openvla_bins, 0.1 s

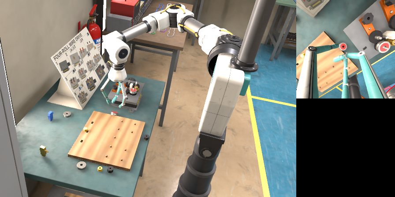R -157 17 1416, -11 78 62, 98 -2 19, 56, tips 0 -33 199, -31 -18 166, -29 17 199. Camera 918, 12 -81 -57

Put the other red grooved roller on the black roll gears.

127 132 131 129 124 125 86 128 128 128 127 128 127 128 128 128
